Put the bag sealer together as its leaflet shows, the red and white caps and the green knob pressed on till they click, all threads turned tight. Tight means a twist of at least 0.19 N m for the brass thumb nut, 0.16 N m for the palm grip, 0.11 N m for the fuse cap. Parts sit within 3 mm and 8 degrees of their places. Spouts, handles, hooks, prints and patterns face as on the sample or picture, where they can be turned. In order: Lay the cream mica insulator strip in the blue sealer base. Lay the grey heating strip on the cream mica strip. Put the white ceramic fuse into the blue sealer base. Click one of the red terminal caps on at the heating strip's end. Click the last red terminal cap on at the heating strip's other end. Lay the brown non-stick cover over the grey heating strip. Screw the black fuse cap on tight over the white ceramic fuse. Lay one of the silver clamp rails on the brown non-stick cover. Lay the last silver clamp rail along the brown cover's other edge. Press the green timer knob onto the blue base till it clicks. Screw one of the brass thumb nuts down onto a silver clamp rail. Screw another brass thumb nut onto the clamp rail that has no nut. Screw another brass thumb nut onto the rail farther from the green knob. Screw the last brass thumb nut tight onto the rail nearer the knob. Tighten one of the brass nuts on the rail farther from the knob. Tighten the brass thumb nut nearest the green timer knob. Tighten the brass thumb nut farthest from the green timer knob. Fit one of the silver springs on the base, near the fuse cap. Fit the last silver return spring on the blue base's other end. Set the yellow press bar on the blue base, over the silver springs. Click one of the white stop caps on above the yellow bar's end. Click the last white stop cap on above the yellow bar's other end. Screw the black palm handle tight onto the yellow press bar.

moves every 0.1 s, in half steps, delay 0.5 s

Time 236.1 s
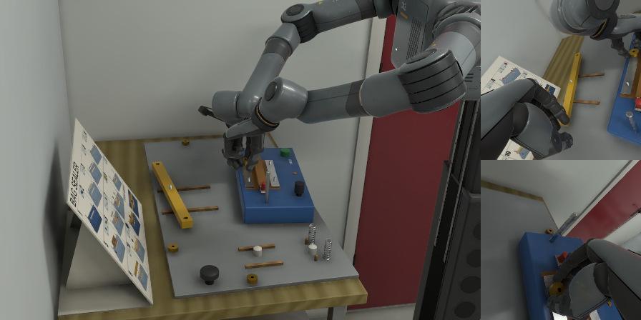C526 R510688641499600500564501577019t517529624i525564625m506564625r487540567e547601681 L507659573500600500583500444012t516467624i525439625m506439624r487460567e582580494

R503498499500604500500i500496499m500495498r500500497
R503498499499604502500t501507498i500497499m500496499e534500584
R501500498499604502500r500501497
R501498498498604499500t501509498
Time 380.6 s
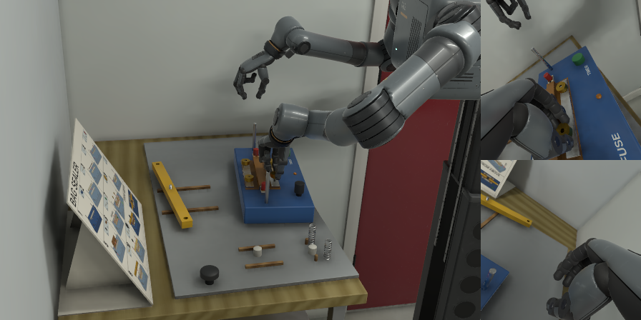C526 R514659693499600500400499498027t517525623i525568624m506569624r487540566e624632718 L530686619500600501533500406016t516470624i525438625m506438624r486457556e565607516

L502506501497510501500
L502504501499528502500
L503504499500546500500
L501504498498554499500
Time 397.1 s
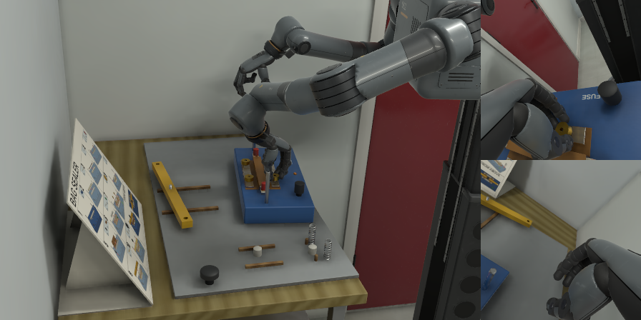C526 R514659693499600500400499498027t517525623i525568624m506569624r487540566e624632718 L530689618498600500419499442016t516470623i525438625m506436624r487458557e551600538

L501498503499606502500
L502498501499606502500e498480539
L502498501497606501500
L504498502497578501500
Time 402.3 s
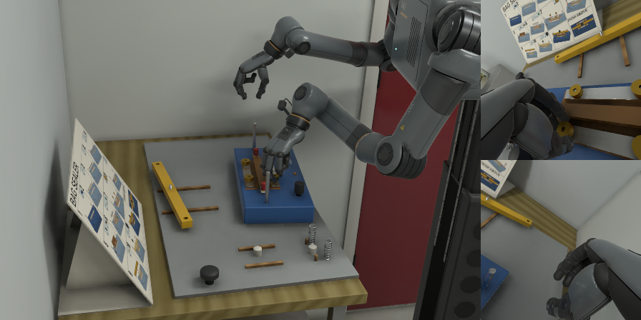C526 R514659693499600500400499498027t517525623i525568624m506569624r487540566e624632718 L530689619501600500572500569019t516471623i525435625m506437625r487460567e595646560

L502498501503604499500r500500497e455426416
L502498501501604498500r500500497
L502500501501606498500
L502500501503604499500r500499497e410388477
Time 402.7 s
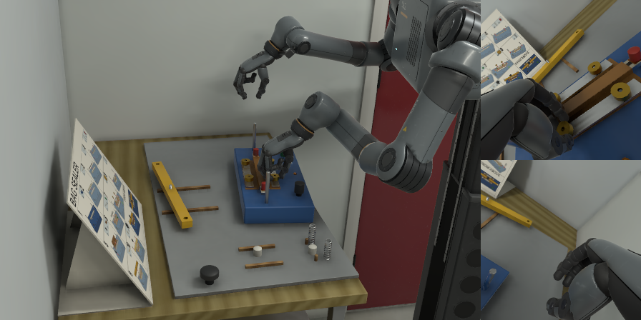C526 R514659693499600500400499498027t517525623i525568624m506569624r487540566e624632718 L530689618501600499600499499016t517469623i525435624m506438624r487460564e590641537

L503498499503588499500
L503498499501570498500
L502498501499562497500r500499499
L501498498499560497500
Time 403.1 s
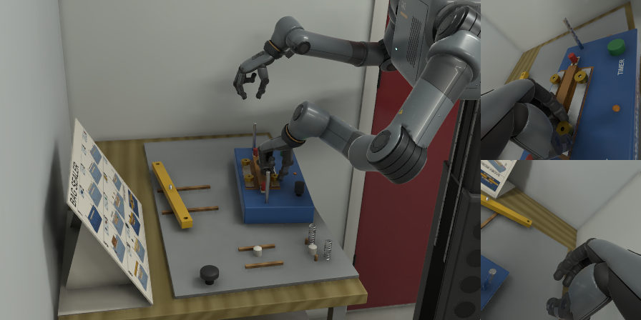C526 R514659693499600500400499498027t517525623i525568624m506569624r487540566e624632718 L530689618500600498569499428016t517469623i525435624m506438624r487460560e580626519

L501498498498558499500e460452545
L501498498498556499500e491512525
L501498498501562498500
L501498498501580498500
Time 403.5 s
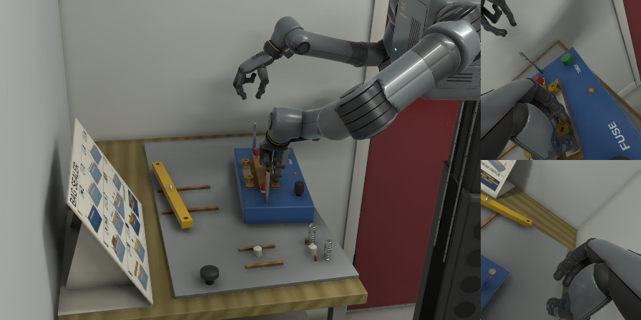C526 R514659693499600500400499498027t517525623i525568624m506569624r487540566e624632718 L530689618499600499513499401016t516469623i525436624m506438624r487459557e562603518

L503498499499596497500
L502498501499604497500
L502498501500606500500e478506593
L503498499500606500500
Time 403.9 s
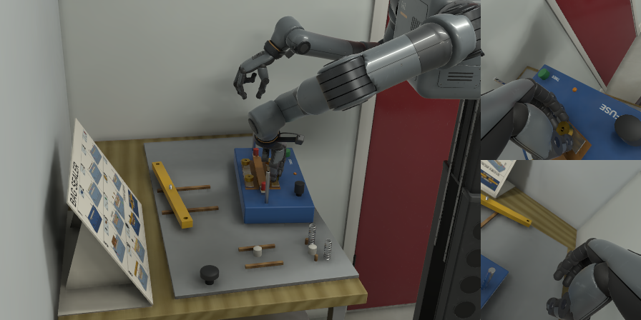C526 R514659693499600500400499498027t517525623i525568624m506569624r487540566e624632718 L529688618498600499469498405016t517469623i525436624m506438624r487458557e553593527

L503498499498604499500
L503498499497606501500e496494586
L503498499499606502500
L501498498499606502500
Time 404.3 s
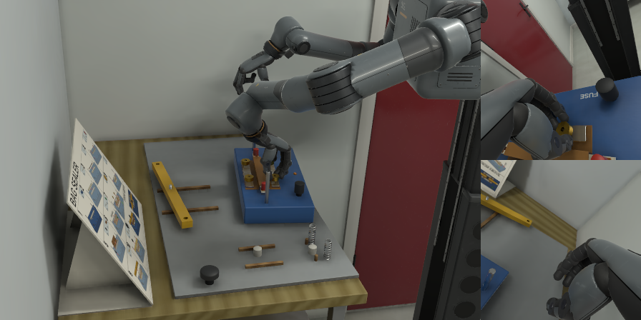C526 R514659693499600500400499498027t517525623i525568624m506569624r487540566e624632718 L529689618499600500414499449016t517469623i525436624m506438624r487458557e550600541

L503498499499606502500e498484548
L503498499499604502500
L501498498499598502500
L503498499499562502500
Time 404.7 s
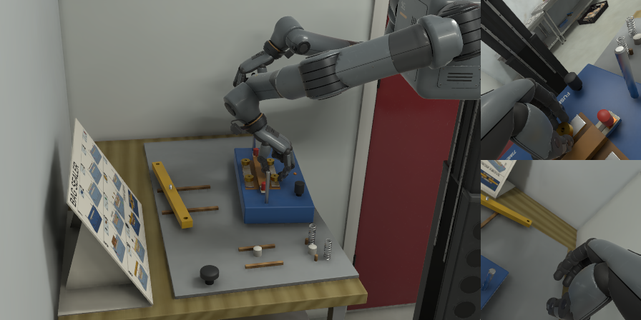C526 R514659693499600500400499498027t517525623i525568624m506569624r487540566e624632718 L530689619499600501404499526016t517470623i525437624m506439624r487458557e548600560

L503498499499522502500
L501498498500504500500
hold
hold
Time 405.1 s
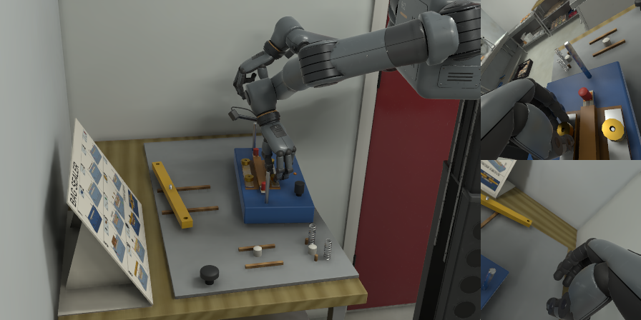C526 R514659693499600500400499498027t517525623i525568624m506569624r487540566e624632718 L530689619500600501450499587016t517470623i525436624m506439624r487458557e548597571

L501494498501496503500t500491498i500504499m500502499
L501490498501486503500t500497500i500501500m500501500e496492498
L501492498499450502500t500501500i500499500m500499500e500502496
L500494500500414500500t500501500i500499500m500499500e502514486
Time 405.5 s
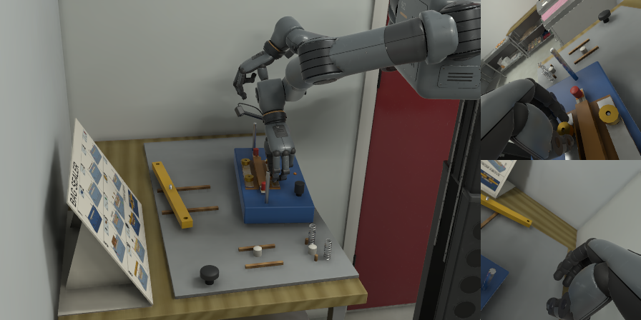C526 R514659693499600500400499498027t517525623i525568624m506569624r487540566e624632718 L530689619501600501467500595016t517470623i525437624m506439624r487458557e547596572

L501498498502400501500t501502500i500498500m500498500
L499500497502396501500t501502500i500497500m500497500
L499502497501394498500i500498500e501512445
L501502498501394498500t500502500m500496500r500501504
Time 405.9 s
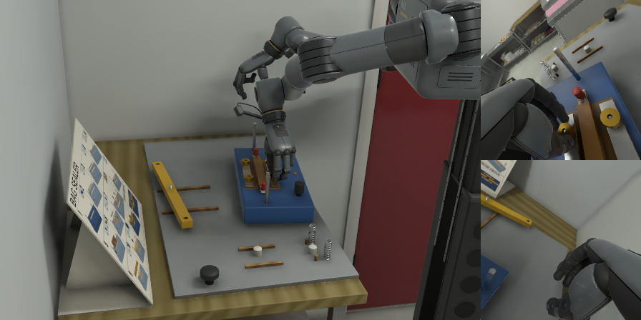C526 R514659693499600500400499498027t517525623i525568624m506569624r487540566e624632718 L530688619499600501458499591017t517471623i525436624m506438624r487458557e547595571

L501500498502396501500i500499500m500496500r500501505e504504418
L501500498502396501500r500501505
L501500498502394501500i500499500r500501505e515498404
L503500499502394501500i500499500r500501505
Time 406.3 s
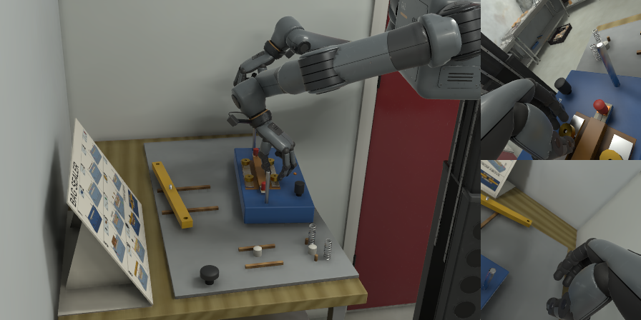C526 R514659693499600500400499498027t517525623i525568624m506569624r487540566e624632718 L530687619498600501407498537021t517473623i525434624m506436624r487458557e547599565

L503500499502394501500t500501500e524484408
L501502498502398501500
L500500500502412501500e514468445
L504498502502426501500e515480458
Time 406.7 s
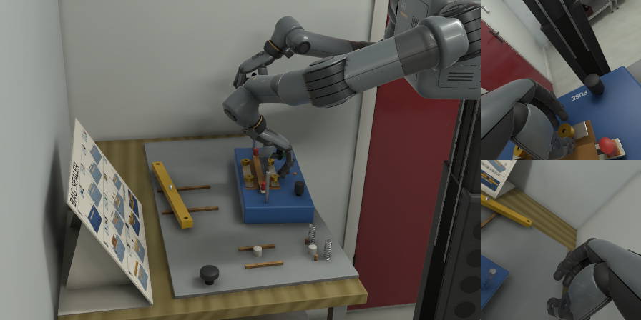C526 R514659693499600500400499498027t517525623i525568624m506569624r487540566e624632718 L529687618498600499409498459025t517474623i525433624m506432624r487459562e548600548

L503498503502434501500e531518455
L505500502504436502500
L505500502504434502500
L504500502502432501500
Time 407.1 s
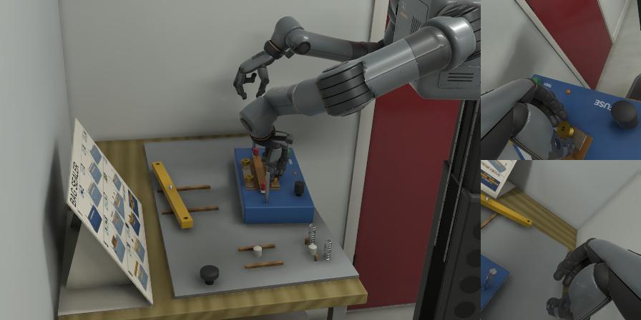C526 R514659693499600500400499498027t517525623i525568624m506569624r487540566e624632718 L529688618499600498464498407027t517475623i525432624m506432624r487460566e553597530

L502500501499422502500
L501500503500406504500
L499500502500396504500
L500500500501394503500
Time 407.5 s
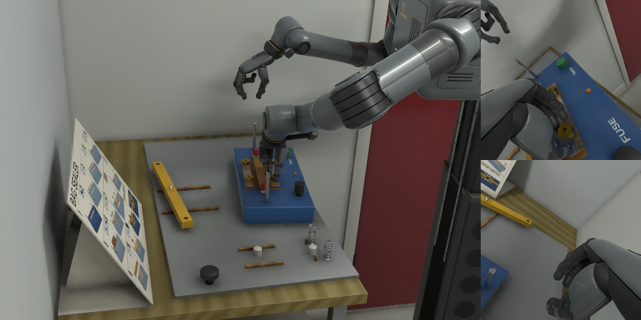C526 R514659693499600500400499498027t517525623i525568624m506569624r487540566e624632718 L530687618500600499514499401027t517475623i525432624m506432624r487460566e559599520

L500500500499394502500e558582575
L499502502499394502500
L499502502499394502500e533558605
L502502501497394501500
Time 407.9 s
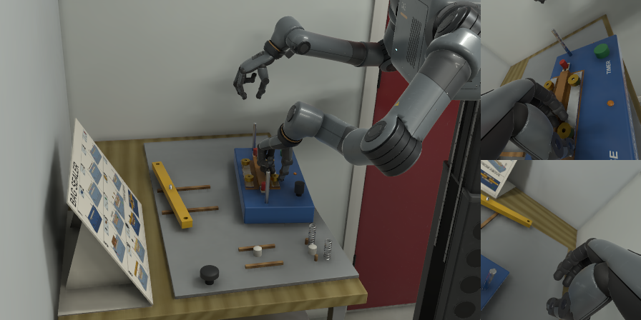C526 R514659693499600500400499498027t517525623i525568624m506569624r487540566e624632718 L530687618501600499578499437027t517475623i525432624m506432624r487460566e580626519

L502502501497394501500e510526614
L501502503497396501500
L502500501497428501500m500500501
L504500502498470499500i500499501
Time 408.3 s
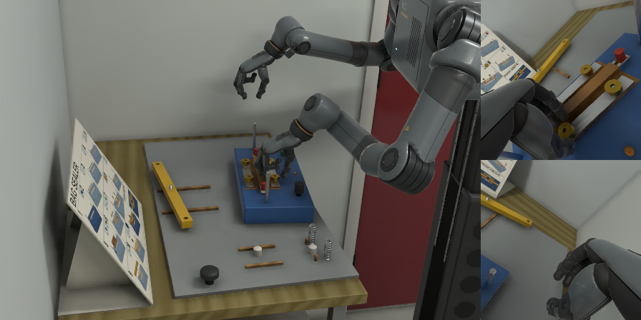C526 R514659693499600500400499498027t517525623i525568624m506569624r487540566e624632718 L530688618501600501600499502027t517475623i525432624m506432624r487460566e590639532

hold
hold
L501502498i500501500m500502499
L500504500499504497500t500496501i499506500m500506500
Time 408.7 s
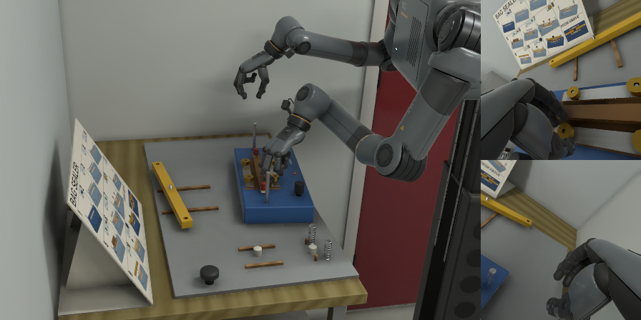C526 R514659693499600500400499498027t517525623i525568624m506569624r487540566e624632718 L530688619500600501570500571027t517475623i525432624m506432624r487460566e593646556

L500504500499506497500t500496500
L500500500500512500500t500495500m500504500
L500498500502548501500t500498499i500502499m500501499e489496442
L500500500502586501500t500494498i500504498m500502498r500500499
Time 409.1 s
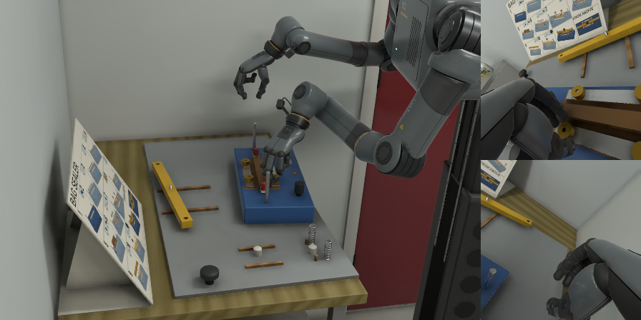C526 R514659693499600500400499498027t517525623i525568624m506569624r487540566e624632718 L530688618500600500565500576027t517475623i525432625m506432625r487460566e594646561

L501500498500602500500t501490497i500506498m500504498r500500497
L501498498500604500500t501488497i499507498m500505498e474460387
L501498498501604498500r500500497
L501498498501606498500t500489497r500500497e463436402
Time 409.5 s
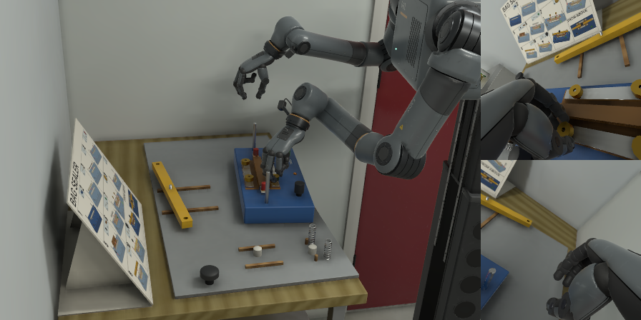C526 R514659693499600500400499498027t517525623i525568624m506569624r487540566e624632718 L530689618501600500573500569019t517472624i525436625m506437625r487460566e594646559

L501498498503606499500i499508498
L501498498503606499500r500500497e442412434
L502498501501606498500r500500497
L502498501501602498500
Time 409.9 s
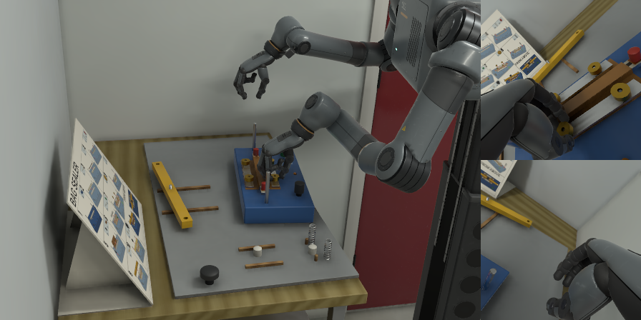C526 R514659693499600500400499498027t517525623i525568624m506569624r487540566e624632718 L530689618500600499600500499017t518470623i525436625m506438624r487460564e589641537

L500498500501586498500
L500498500501566498500r500499498e420396521
L503498499501558498500t501491498i499506498m500504499
L499498497500558500500t501493498m500503499e439416547
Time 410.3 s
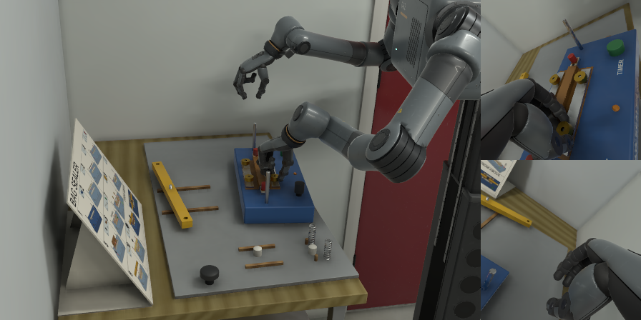C526 R514659693499600500400499498027t517525623i525568624m506569624r487540566e624632718 L530689618500600498561499421017t517470623i525436625m506437624r487460560e575620517

L499498497498556499500r500499499e465460539
L501498498498556499500t501492498m500504499r500498499e488508525
L500498500499558497500t501490498i499508498e499534522
L501498498499572497500
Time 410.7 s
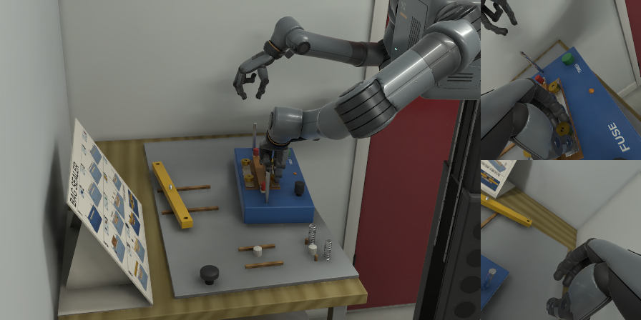C526 R514659693499600500400499498027t517525623i525568624m506569624r487540566e624632718 L530689618499600499509499400017t516470623i525437625m506437624r487459557e557597521

L501498498501592498500m500504498
L502498501501602498500t501490497m500505498
L502498501500606500500e478510591
L502498501498606499500t501489497
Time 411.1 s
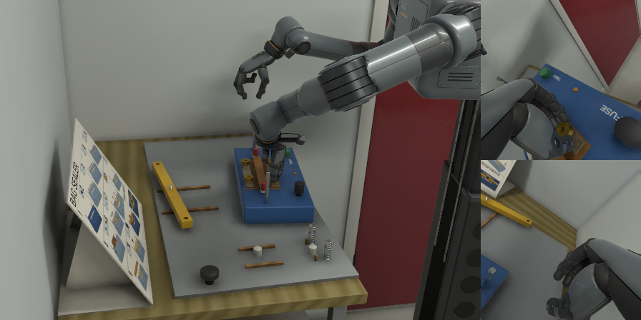C526 R514659693499600500400499498027t517525623i525568624m506569624r487540566e624632718 L529688618498600499472498404017t517470623i525436625m506437624r486457556e553593527

L501498498497606501500e485496596
L501498498499606502500
L500498500499606502500e498492578
L501498498497604501500
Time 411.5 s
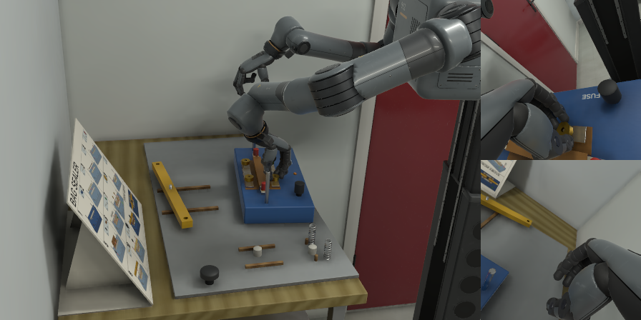C526 R514659693499600500400499498027t517525623i525568624m506569624r487540566e624632718 L529689618499600501412499453017t517471623i525437625m506438624r486457556e549601544

L501498498497604501500e499482550
L503498499499606502500
L500498500500604500500
L501498498500572500500
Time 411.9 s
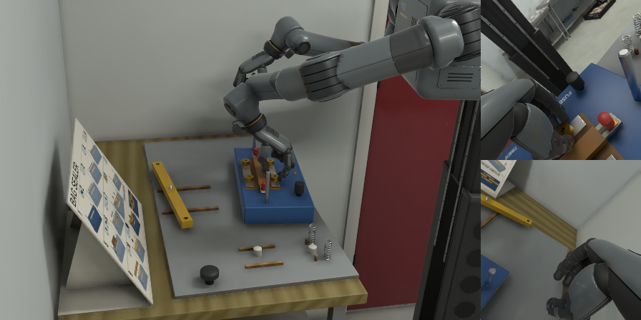C526 R514659693499600500400499498027t517525623i525568624m506569624r487540566e624632718 L529689619499600501402499521017t517470623i525437625m506438624r486457556e548600559

L503498499499532502500
hold
hold
Lt500491498i500506498m500502499
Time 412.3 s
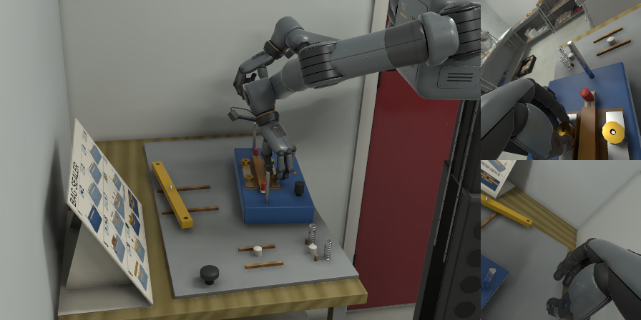C526 R514659693499600500400499498027t517525623i525568624m506569624r487540566e624632718 L530689619500600501455499589017t517471623i525437625m506438624r486457556e547597571

Lt500492498m500501499
hold
L501496498
Li500505499
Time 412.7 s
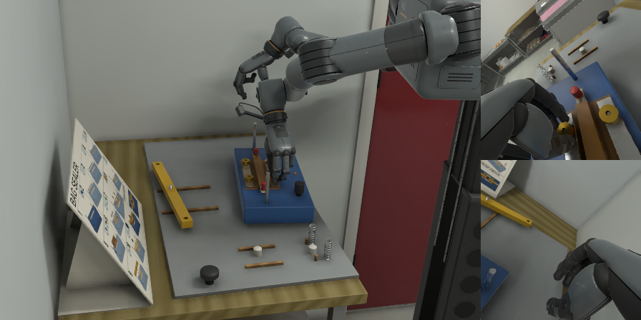C526 R514659693499600500400499498027t517525623i525568624m506569624r487540566e624632718 L530689619500600501468499595017t517471623i525437625m506439624r486457556e547596571

hold
Lt501490497i500506498
Lt501489497i499507498m500503499
L501496498500498500500t500492498i500505498m500502499
L503494499500494500500t500498500i500501500m500501500e498490499
L501492498500480500500t500501500i500499500m500499500
L501492498500444500500t500501500i500498500m500498500
L501498498500410500500t500502500i500497500m500497500
L501502498500396500500t500504500i500495500m500495500r500501501e502518470
